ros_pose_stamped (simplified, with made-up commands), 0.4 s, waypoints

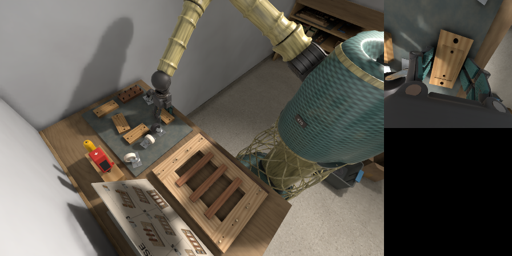R 702 -363 888, 1 0 -100, -90 -43 0, 71. Base. Camera 821 259 1652, -25 -52 -81, -94 33 8
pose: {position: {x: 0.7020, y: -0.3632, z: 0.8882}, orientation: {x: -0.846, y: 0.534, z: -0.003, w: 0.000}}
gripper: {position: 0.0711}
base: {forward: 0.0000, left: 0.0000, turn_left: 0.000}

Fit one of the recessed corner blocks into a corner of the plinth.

pose: {position: {x: 0.7020, y: -0.3632, z: 0.8882}, orientation: {x: -0.849, y: 0.528, z: -0.003, w: 0.003}}
gripper: {position: 0.0474}
base: {forward: 0.0000, left: 0.0000, turn_left: -0.001}
